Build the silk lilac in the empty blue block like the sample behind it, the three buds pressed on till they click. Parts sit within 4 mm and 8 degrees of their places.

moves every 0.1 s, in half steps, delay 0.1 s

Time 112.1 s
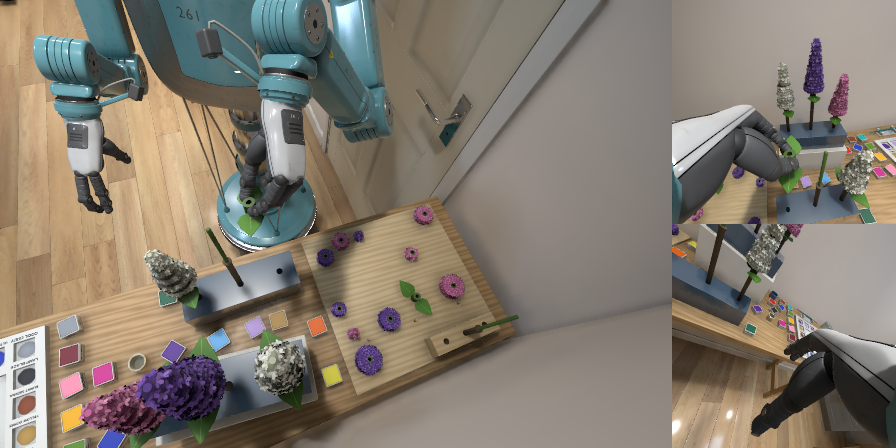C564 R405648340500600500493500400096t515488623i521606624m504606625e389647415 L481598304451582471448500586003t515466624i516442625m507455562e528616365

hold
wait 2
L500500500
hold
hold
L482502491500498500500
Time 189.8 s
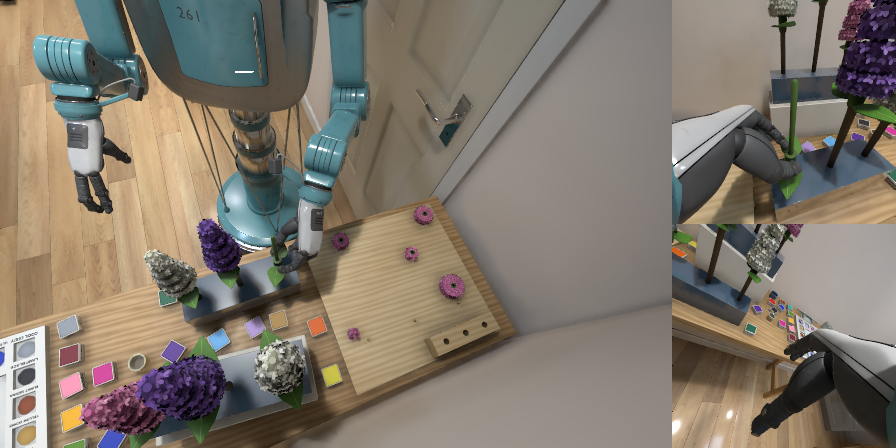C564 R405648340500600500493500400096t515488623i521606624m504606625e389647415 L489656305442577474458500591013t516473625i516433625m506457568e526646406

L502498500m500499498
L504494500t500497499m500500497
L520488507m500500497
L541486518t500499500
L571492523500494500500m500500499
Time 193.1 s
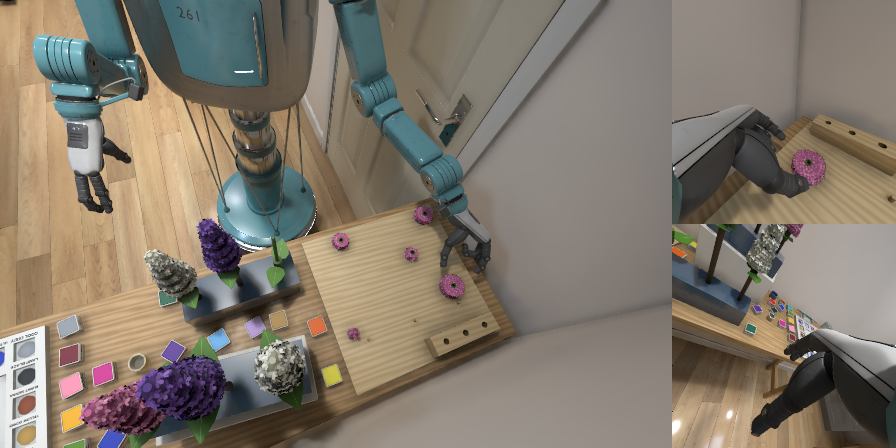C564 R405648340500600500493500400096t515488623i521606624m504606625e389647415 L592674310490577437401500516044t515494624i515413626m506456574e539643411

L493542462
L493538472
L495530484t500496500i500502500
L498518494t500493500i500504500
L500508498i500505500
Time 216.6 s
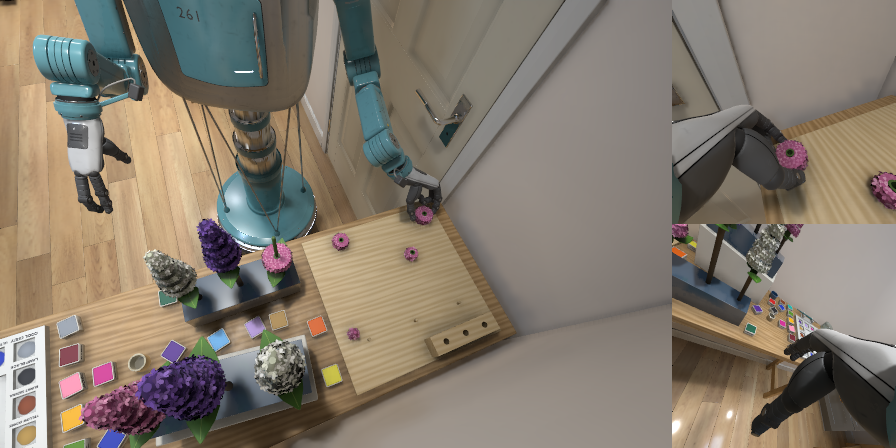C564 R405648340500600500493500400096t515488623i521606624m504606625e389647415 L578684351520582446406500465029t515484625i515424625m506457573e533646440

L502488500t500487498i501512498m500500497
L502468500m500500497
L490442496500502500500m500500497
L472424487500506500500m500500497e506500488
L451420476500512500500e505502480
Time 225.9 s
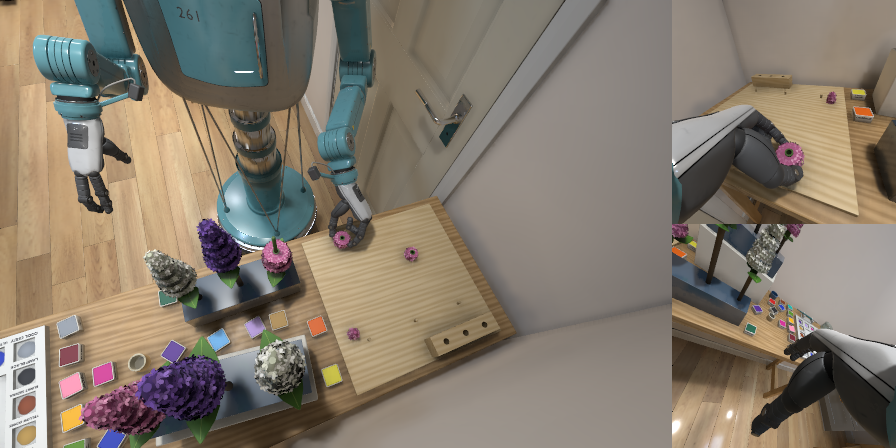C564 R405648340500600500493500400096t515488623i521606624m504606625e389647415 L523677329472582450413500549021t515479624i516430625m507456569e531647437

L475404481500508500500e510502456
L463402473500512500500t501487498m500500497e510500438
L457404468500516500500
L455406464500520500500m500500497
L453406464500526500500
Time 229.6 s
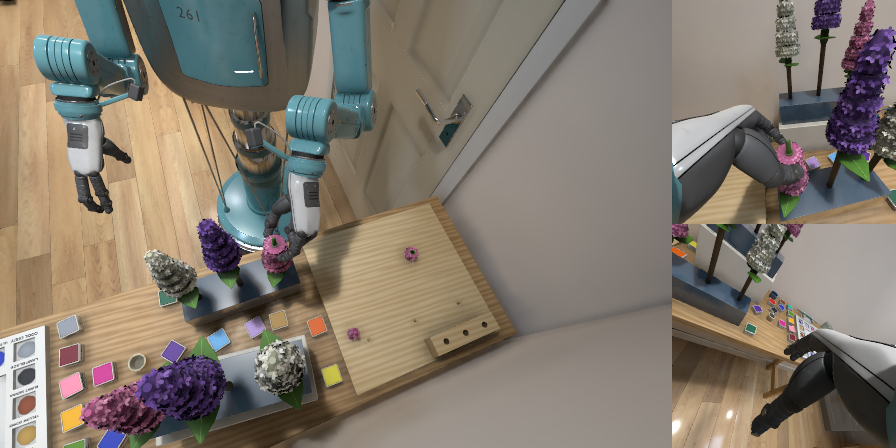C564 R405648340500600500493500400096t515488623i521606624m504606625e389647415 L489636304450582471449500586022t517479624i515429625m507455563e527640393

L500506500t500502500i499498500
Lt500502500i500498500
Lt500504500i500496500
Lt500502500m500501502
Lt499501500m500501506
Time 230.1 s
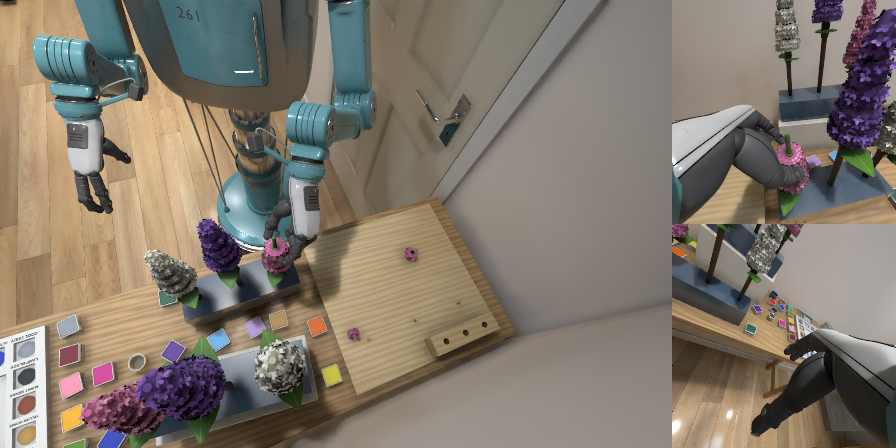C564 R405648340500600500493500400096t515488623i521606624m504606625e389647415 L489639304450582471449500586027t517482624i514426625m507455563e527641394

Li501499500m500502507
L512496506m500501507e516498505
L531492517t499499500i501501500m500500506
L559498528500494500500t499497500i500503500
L581512537498486502500t500493499i501507499m500499500
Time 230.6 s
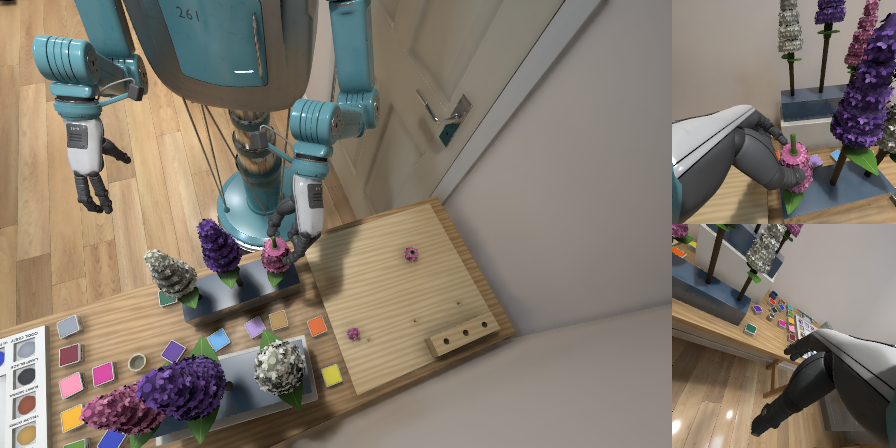C564 R405648340500600500493500400096t515488623i521606624m504606625e389647415 L492638306450582471449500586028t516483624i515423625m507457572e530641395

L595528540496478504500t500497500i500502500m500499501
L597542538496472504500t500501500i500499500
L597548536494466504500
L595550534494466502500
L595552534494466502500e505506580
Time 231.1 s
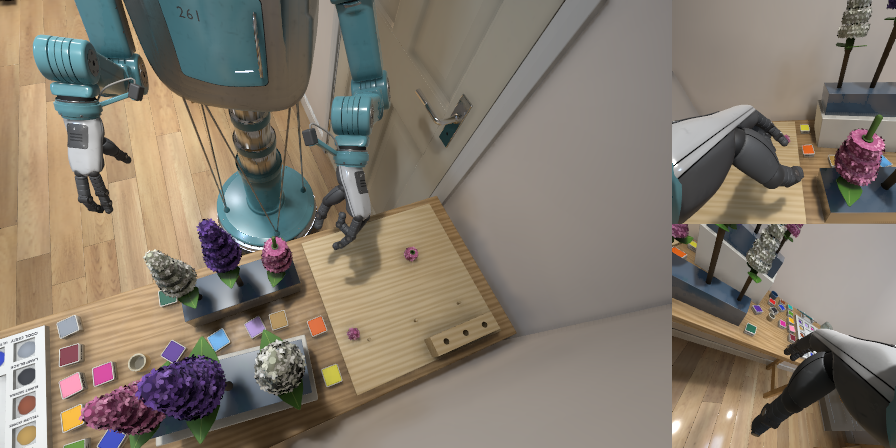C564 R405648340500600500493500400096t515488623i521606624m504606625e389647415 L515645315455579458432501574025t515481624i515426625m507456574e538644415

L595552532496466504500e499502574
L597552532496464504500e489502566
L595550532494464504500e484502559
L593552534494466504500
L595552534494466504500
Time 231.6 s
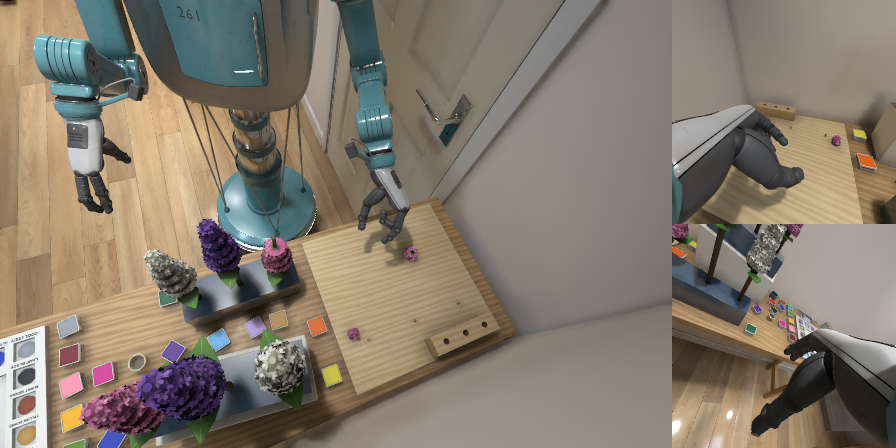C564 R405648340500600500493500400096t515488623i521606624m504606625e389647415 L541658324468575442413501549026t515481624i515425625m507456574e537645434

L593550532496466502500
L591550530496466502500e481502519
L577542527496470502500e501496516
L559532520496478502500e508496510
L536518511498486502500
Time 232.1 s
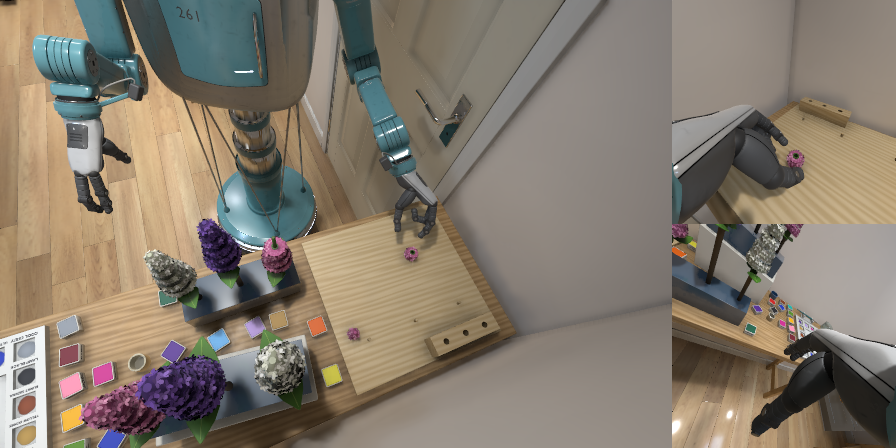C564 R405648340500600500493500400096t515488623i521606624m504606625e389647415 L566672332486571431402500520026t515481624i515425625m507456574e534645442

L514508505
hold
hold
L500500500
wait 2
L497510482
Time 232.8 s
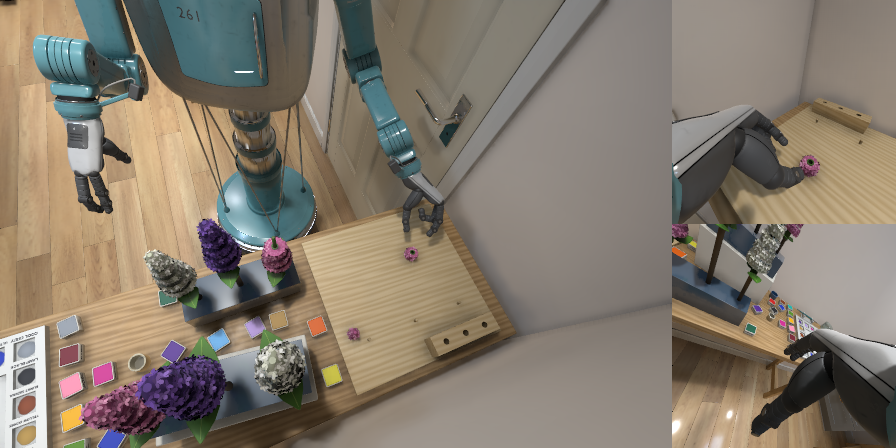C564 R405648340500600500493500400096t515488623i521606624m504606625e389647415 L569673333488571430401500516026t515481624i515425625m507456574e533645442

L493522466
L492532456
L492538456
L493536468e497504470
L497528484t500497500i500502500e507500486
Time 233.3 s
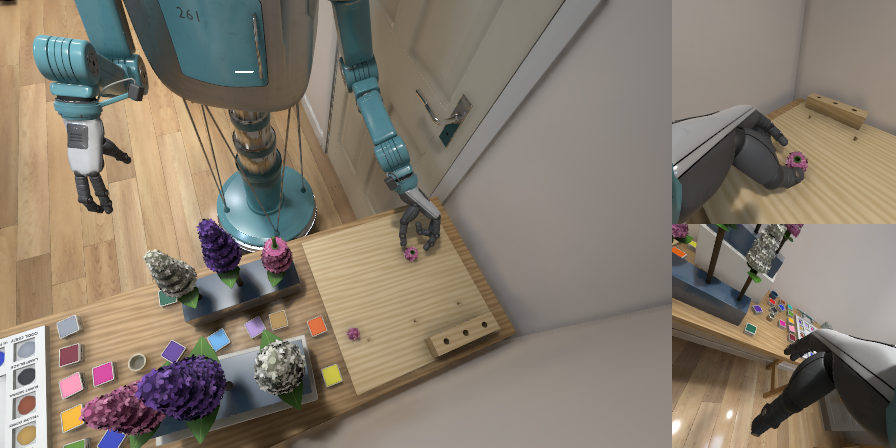C564 R405648340500600500493500400096t515488623i521606624m504606625e389647415 L568680325488571430401500516026t515481624i515425625m507456574e531647434

L500516494t500495500i500504500e506498494
L500508498i500504500
Lt500496500i500504500
L500502500t500496500i500504500
Li500504500
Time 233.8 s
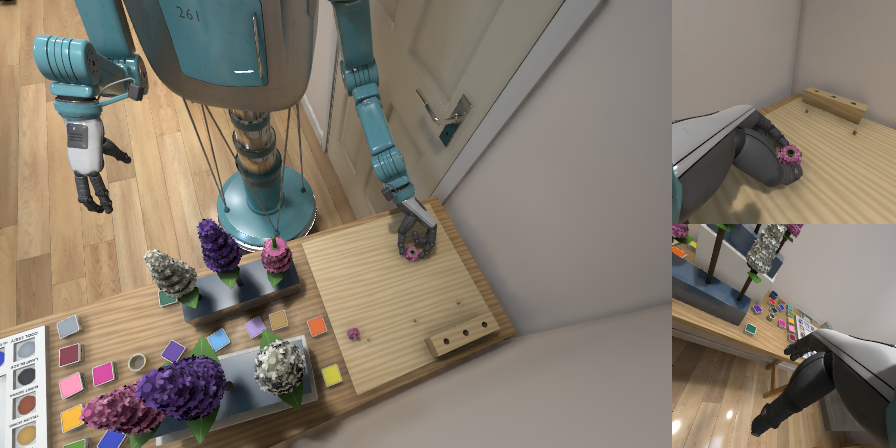C564 R405648340500600500493500400096t515488623i521606624m504606625e389647415 L568684323488571430401500516018t515476624i515430625m507456574e532647432

Lt500496500i500504500
Lt499500500i500501500
Lt500496499i500505499m500500499
Lt501491498i501509498m500500497
L500488500t501488497i501511497
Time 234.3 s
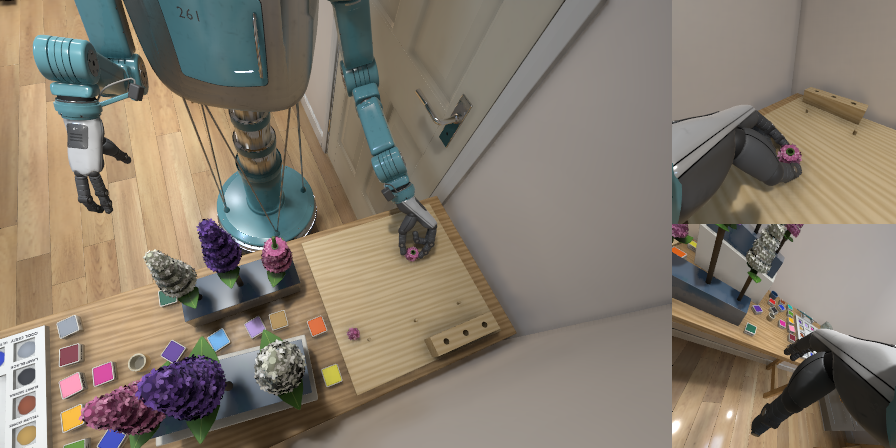C564 R405648340500600500493500400096t515488623i521606624m504606625e389647415 L568684323488571430401500516015t515474624i515432625m507456574e532647432

L500466500m500500497
L490440500500502500500t501488497i502511497m500500497
L470420495500504500500m500500497
L446414490500510500500m500500497e506498494
L425420485500514500500e502500490
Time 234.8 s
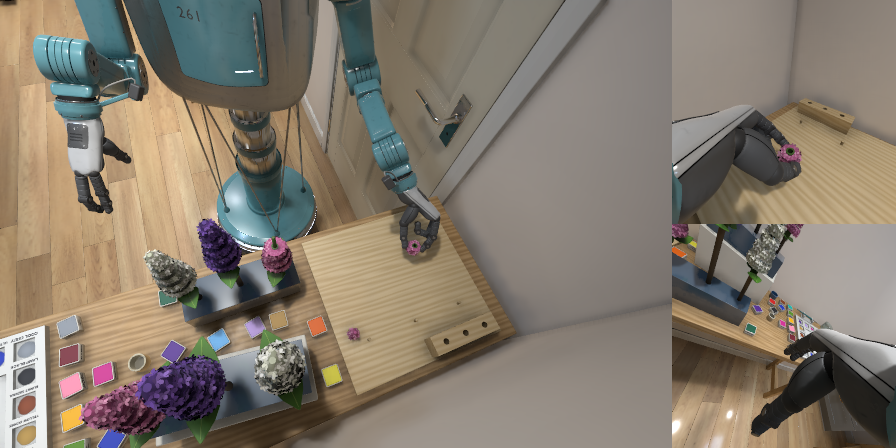C564 R405648340500600500493500400096t515488623i521606624m504606625e389647415 L562668322486571431402500519014t515473624i516433625m507456568e533647432

L413430483500518500500m500500497e499502484
L409432482500522500500e499502478
L409432482500526500500m500500497e503500472
L409432482500530500500e507498464
L411434483500532500500m500499497e510496458
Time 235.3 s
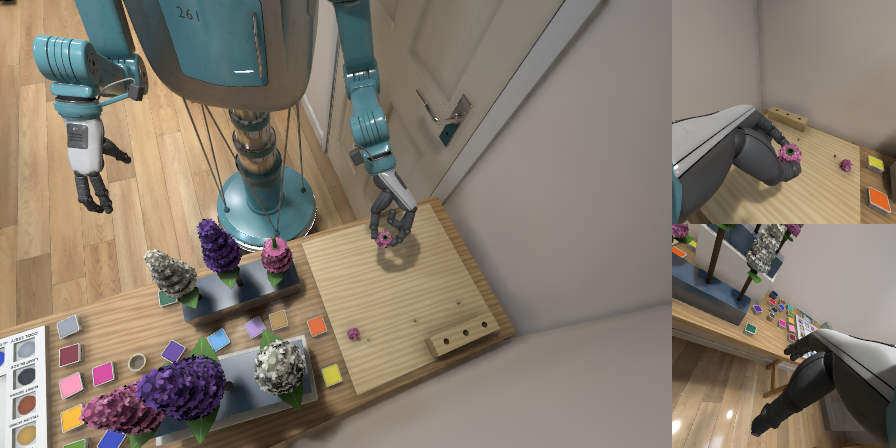C564 R405648340500600500493500400096t515488623i521606624m504606625e389647415 L540651318474571434407500536014t515473624i516433625m507456565e533647427

L411434481500534500500e512494450
L411432481500536502500
L413434481500540502500
L417436483500540500500
L421438483500540500500
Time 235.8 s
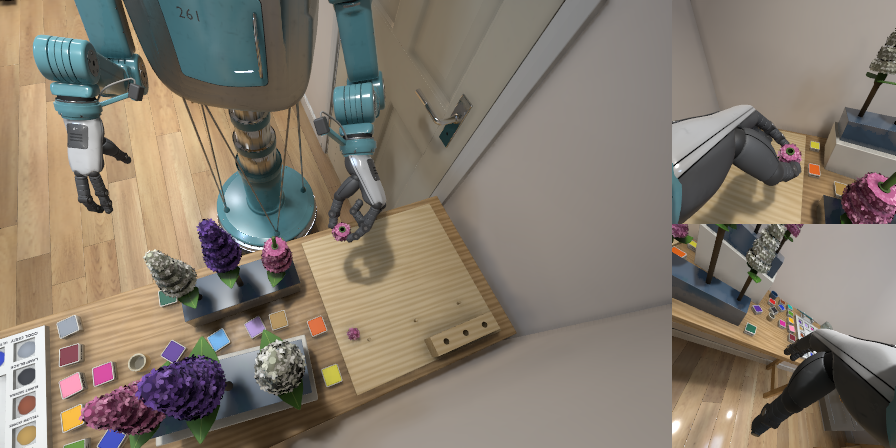C564 R405648340500600500493500400096t515488623i521606624m504606625e389647415 L516634313455571446423500564014t515473624i516433625m507455562e535645413

L429444483500538502500
L439454486500534502500
L450464490500528500500
L464472493500522500500
L478482495500514502500
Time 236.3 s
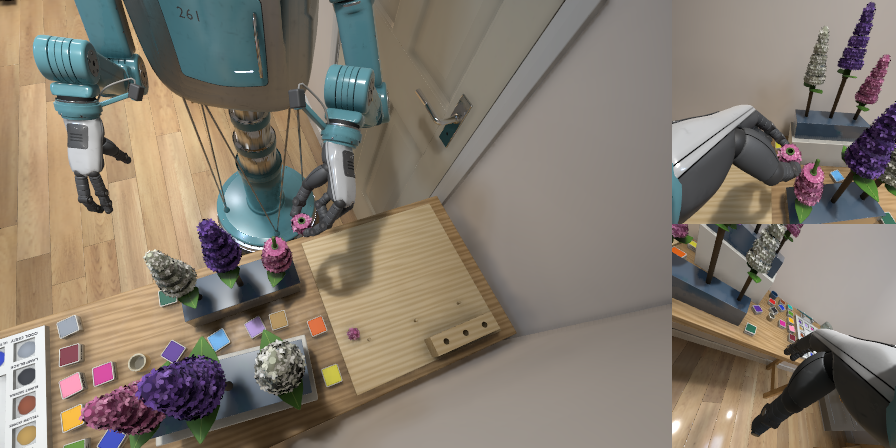C564 R405648340500600500493500400096t515488623i521606624m504606625e389647415 L499622310441571462445500584014t515473624i516433625m507455562e536640398

hold
hold
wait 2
L500500498
hold
hold
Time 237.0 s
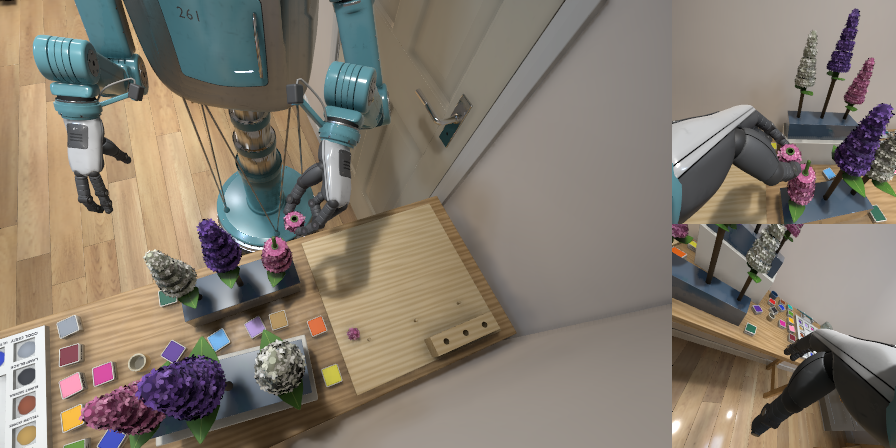C564 R405648340500600500493500400096t515488623i521606624m504606625e389647415 L497620309439571464449499586014t515473624i516433625m507455562e536639395

hold
L486500493
L473502485
L461506478
L459508478e479496481
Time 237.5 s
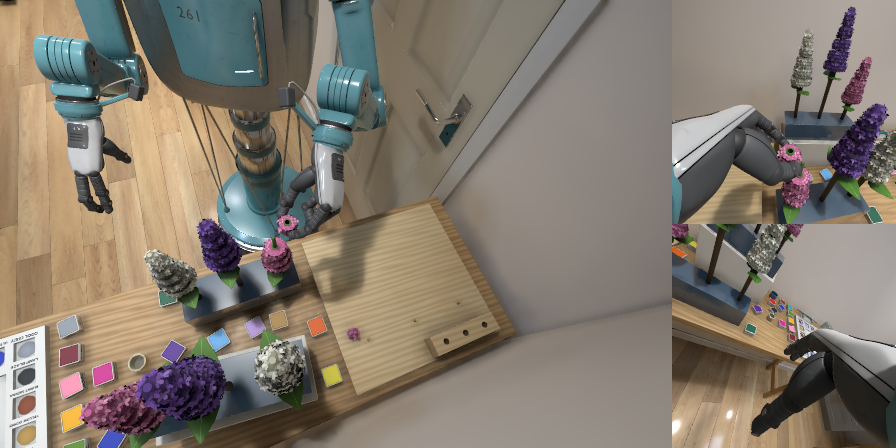C564 R405648340500600500493500400096t515488623i521606624m504606625e389647415 L494620307439571464449499586014t515473624i516433625m507455562e534639393

L473514485
L488518494t502489497
L498520500
L500516500
L500510500
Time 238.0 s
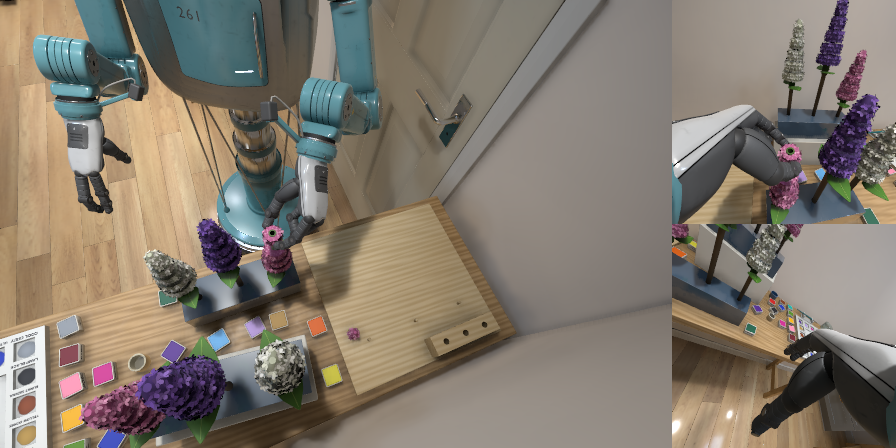C564 R405648340500600500493500400096t515488623i521606624m504606625e389647415 L489624305439571464449499586014t516473624i516433625m507455562e531639392

hold
hold
hold
L500516500
L500532500t501492498i500509498
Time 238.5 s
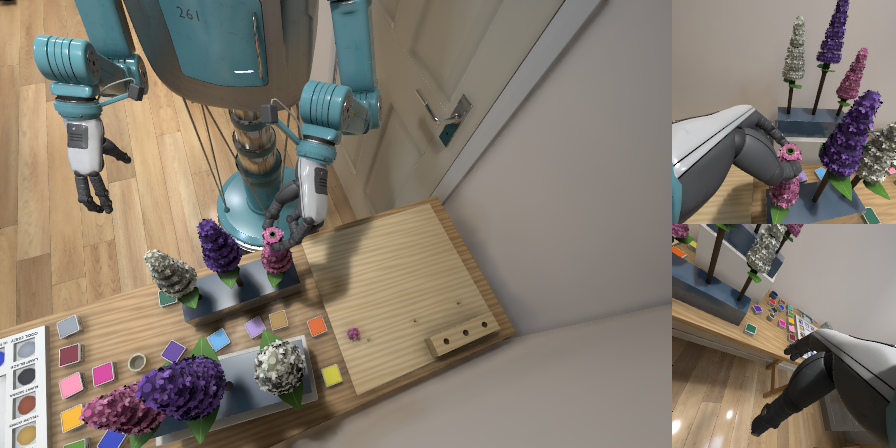C564 R405648340500600500493500400096t515488623i521606624m504606625e389647415 L489626305439570464449500586014t516473624i516433625m507455562e531640394

L502538500t500497499i500503499
L502530500t500501500i500499500
L500516500t500501500i501498500
Lt500502500i501498500
Lt500502500i500498500
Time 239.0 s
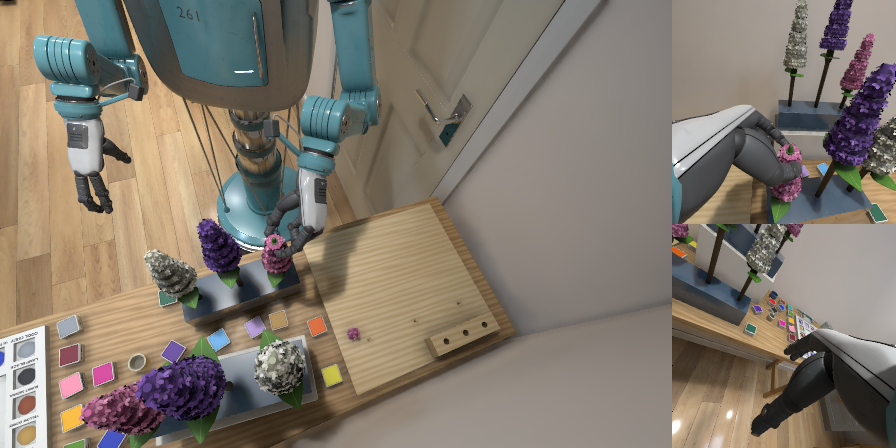C564 R405648340500600500493500400096t515488623i521606624m504606625e389647415 L489633305439571464449500586017t516475624i516431625m507455562e531642398

L500500500t500503500i500498500
Li500498500m500501503
Lt499502500i499498500m500502507
Lm500501508
L510498504t499501500m500501507
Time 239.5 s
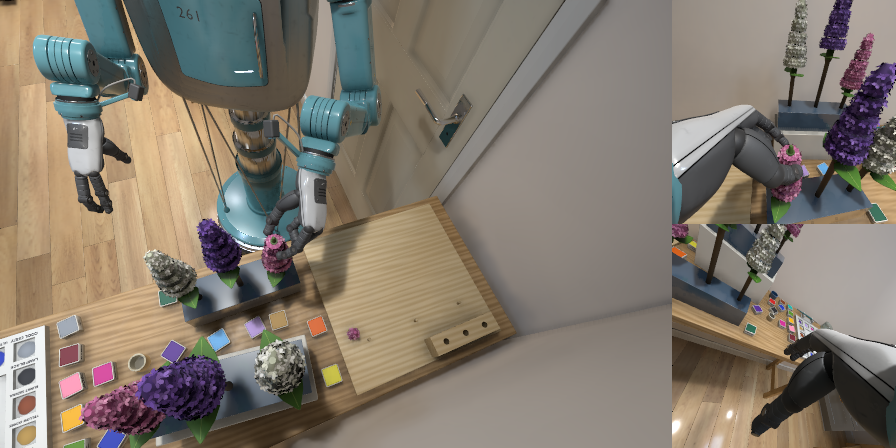C564 R405648340500600500493500400096t515488623i521606624m504606625e389647415 L489633305439571464449499586020t516478624i516428625m507457567e531642398

L526494513i500499500m499500505
L547500514500500498500i500501500m499500504
L568518503i500501500
L577538483502500498500i500501500
L575552467502500496500
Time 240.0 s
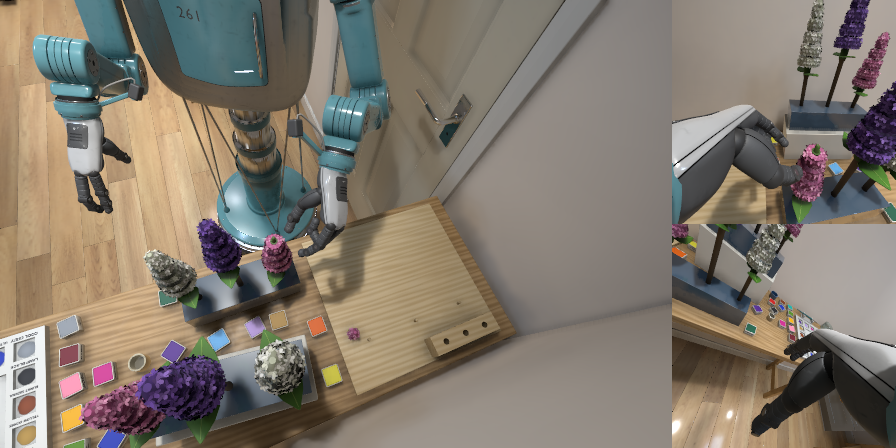C564 R405648340500600500493500400096t515488623i521606624m504606625e389647415 L500635306439571464449500586021t515479624i515428625m506457574e537641401

L570560457502500496500
L568564453
L568564451502500496500
L568562453
L568562453500498496500
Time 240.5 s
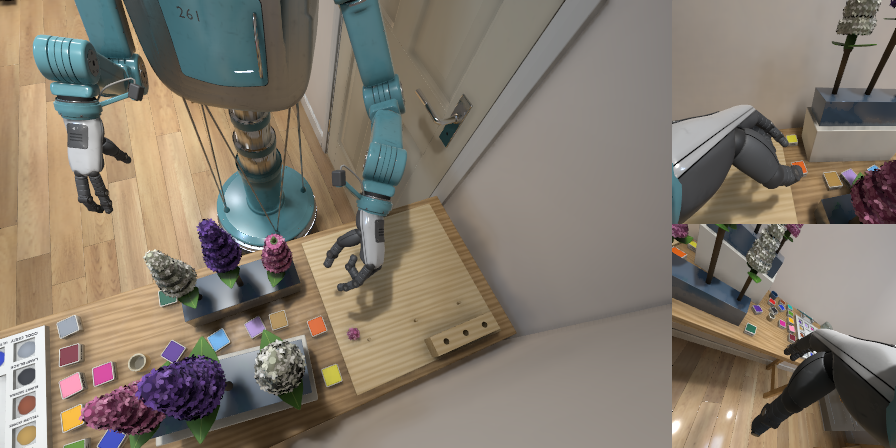C564 R405648340500600500493500400096t515488623i521606624m504606625e389647415 L519651295441574467450499586021t515479624i515428625m506457574e544638402

L568564453500498496500
L566562453502498496500
L566560455502500496500
L556552462500500496500
L543540472500498496500
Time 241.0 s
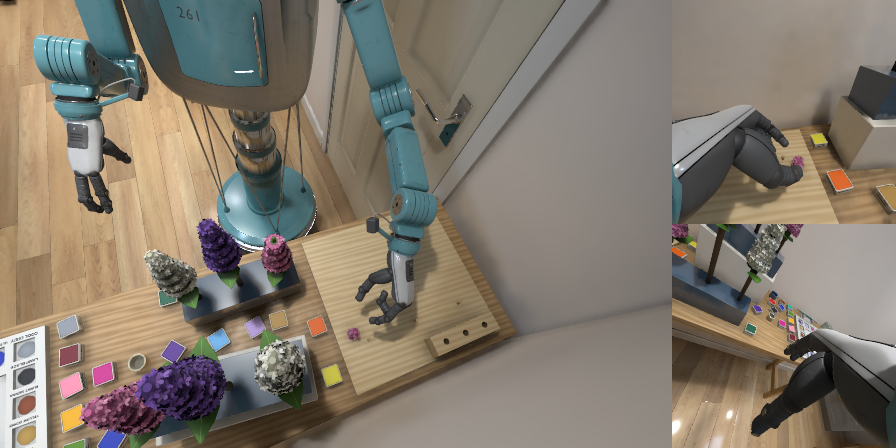C564 R405648340500600500493500400096t515488623i521606624m504606625e389647415 L536667283443576467450500586021t515479624i515428625m506457574e547633394

L527524483
L510510492
hold
hold
L500500500
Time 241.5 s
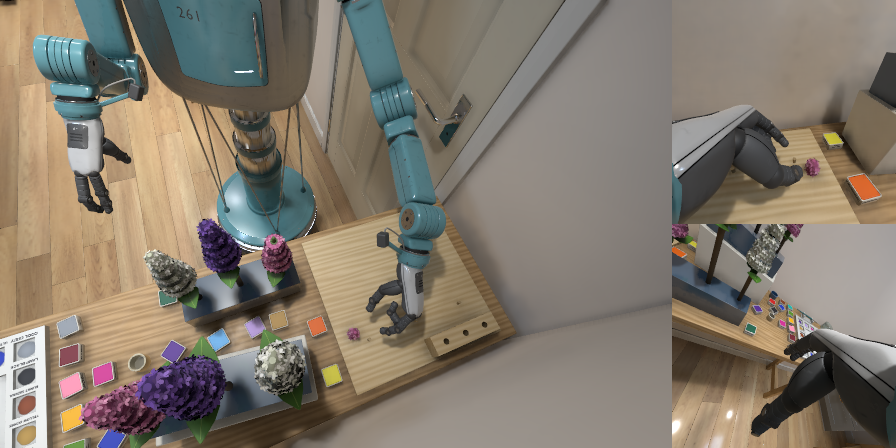C564 R405648340500600500493500400096t515488623i521606624m504606625e389647415 L541671280445576467449500586021t515479624i515428625m506457574e547630389

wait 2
L484514491
L469530483
L459544476
L459548476
L469544483
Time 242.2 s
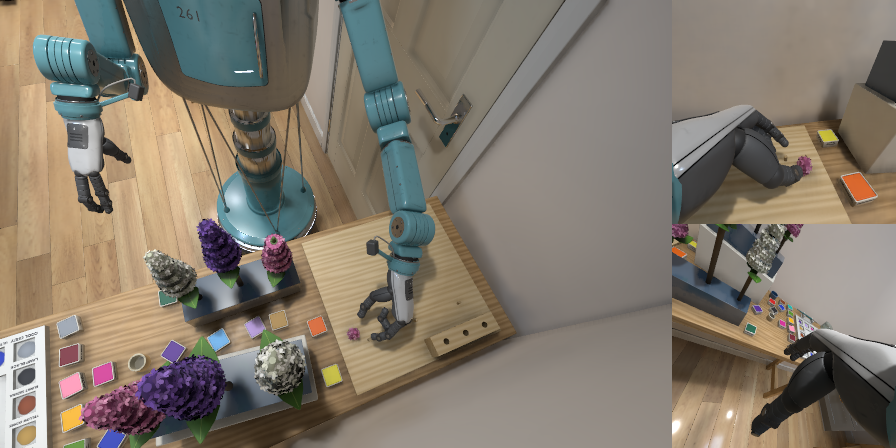C564 R405648340500600500493500400096t515488623i521606624m504606625e389647415 L536676277445576467449500586021t515479624i515428625m506457574e542630385

L482534491t500498500i500502500
L494520496t500496500i500505500
L498510498
Lt500497500i500505500
Lt500497500i500505500
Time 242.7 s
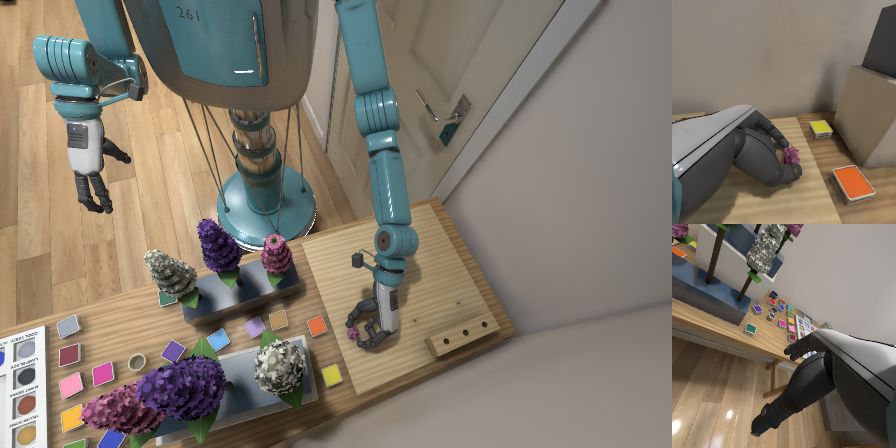C564 R405648340500600500493500400096t515488623i521606624m504606625e389647415 L531684274445576467449500586016t515475624i516432625m506457574e537629380

Li500505500
Lt500497500i500505500
Lt500497500i500505500
Lt500501500i500501499
Lt500495499i500506498m500500499
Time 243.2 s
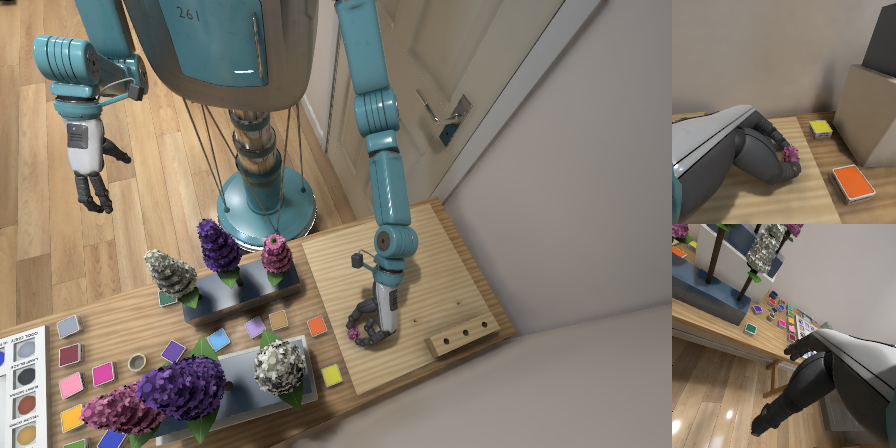C564 R405648340500600500493500400096t515488623i521606624m504606625e389647415 L531684274445576467449500586011t515473624i516437626m506457574e537629380

Lt501489497i502511496m501500497
Lt501484496i502514496
L500490502m500500497
L500470500i502514495m500500497
L496446504500502500500m500500497
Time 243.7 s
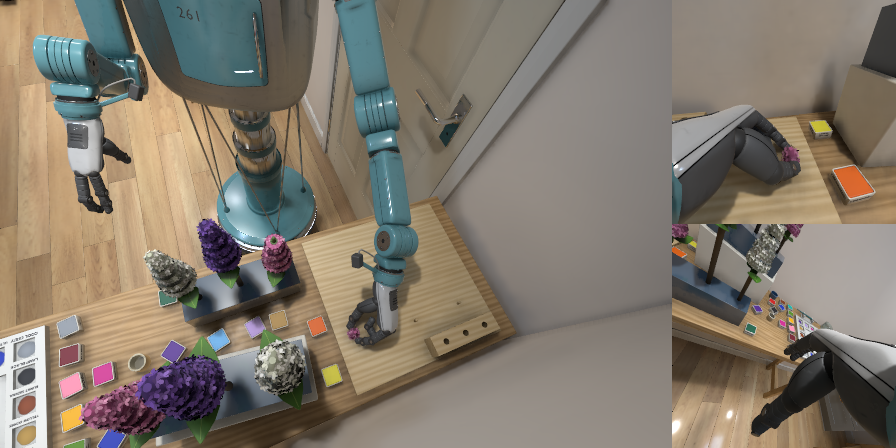C564 R405648340500600500493500400096t515488623i521606624m504606625e389647415 L531683274445577467449500586009t515472624i516439625m507457571e537629381

L488422512500504500500m500500497
L475412525500508500500t502485496m500500497
L463412537500512500500
L454418544500516502500m500500497e531504531
L450418546500516502500
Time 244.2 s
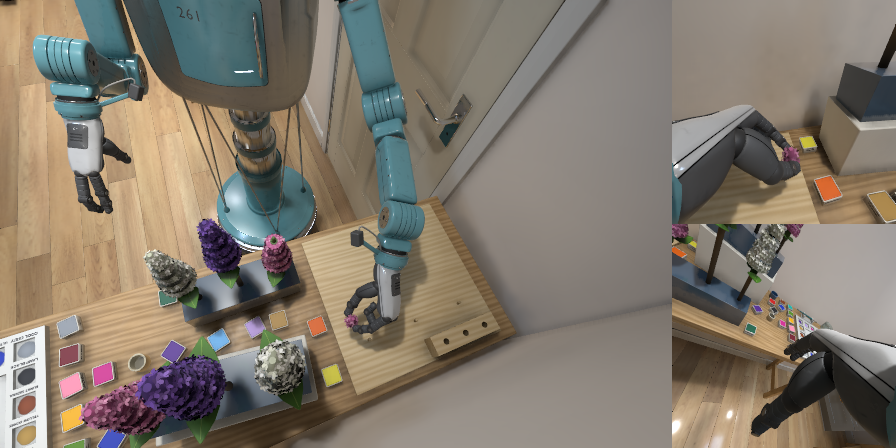C564 R405648340500600500493500400096t515488623i521606624m504606625e389647415 L526664279444577470453500588009t515472624i516439625m507456567e543632388

L448420548500516500500m500500497
L448420548500518500500
L450420546502518502500
L450420546502516502500m500499499
L450418546500516502500
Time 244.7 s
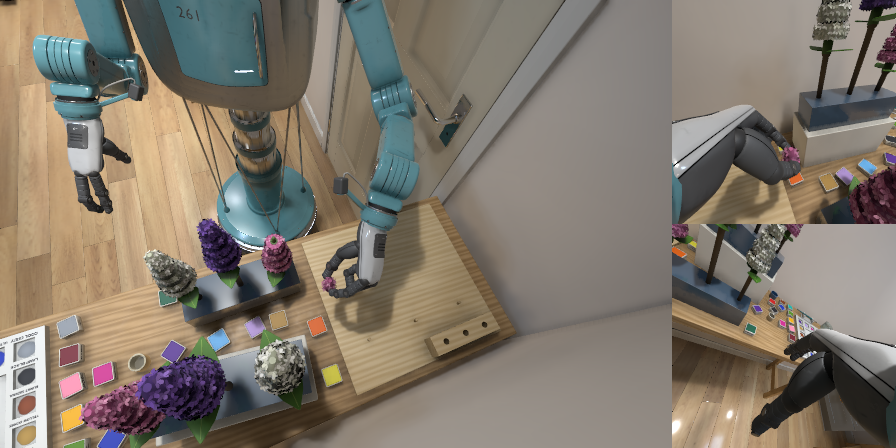C564 R405648340500600500493500400096t515488623i521606624m504606625e389647415 L512641293439577479467500594009t515472624i516439625m507456564e549631393

L450420546500518500500
L456428542500516500500
L463442533500512500500
L473458525500510502500
L481472517
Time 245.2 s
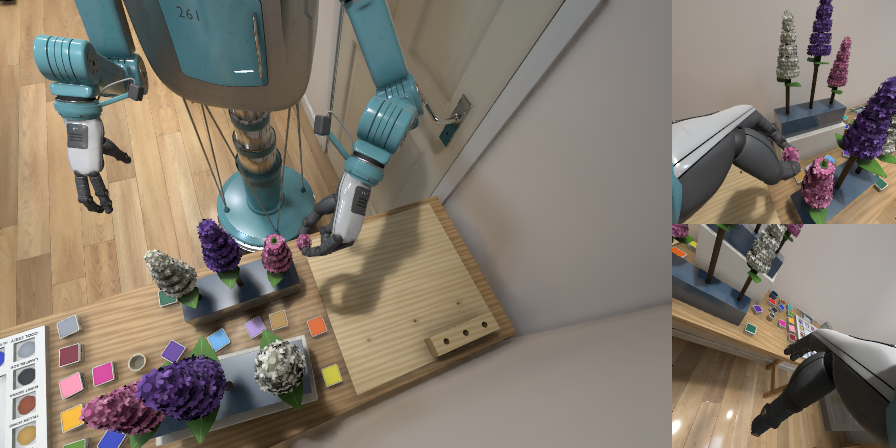C564 R405648340500600500493500400096t515488623i521606624m504606625e389647415 L501624303438577486478501598009t515472624i516439625m507455563e550629390

L490484510502504500500
hold
hold
hold
hold
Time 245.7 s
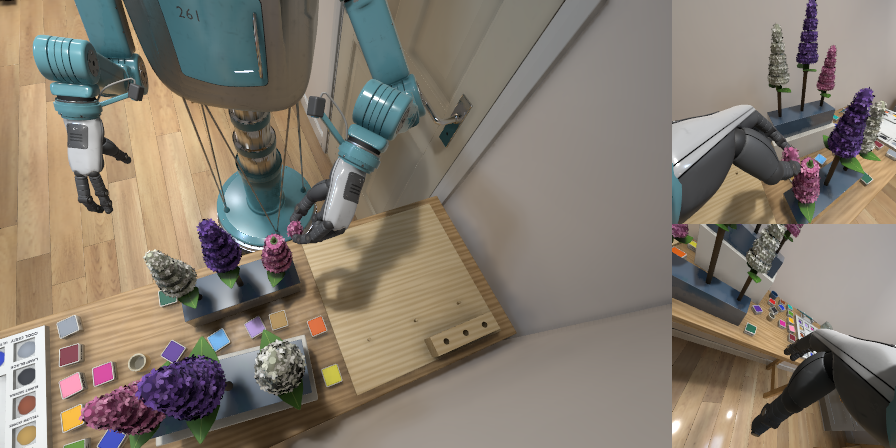C564 R405648340500600500493500400096t515488623i521606624m504606625e389647415 L498620305437577488481500598009t515472624i516439625m507455563e550627388

hold
L478500497
L458502496
L452508496
L460516496
L476520497
